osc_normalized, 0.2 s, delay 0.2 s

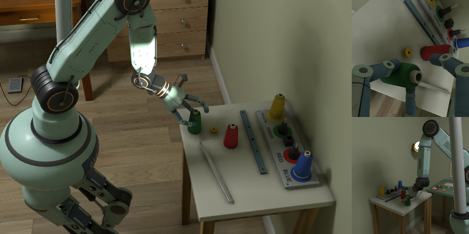R 382 210 79, 74 5 -67, 38 -85 37, 52, tips 0 -28 146, 39 22 147, -25 15 148. Base. Camera 537 -908 1198, -14 69 -71, 98 21 0

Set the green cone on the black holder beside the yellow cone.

[0.212, 0.029, 0.201, 0.123, -0.012, 0.026, 0.48, 0.000, 0.000, 0.000, 0.000, 0.000, 0.000, 0.000, 0.000, 0.000, 0.000, 0.000, 0.000]
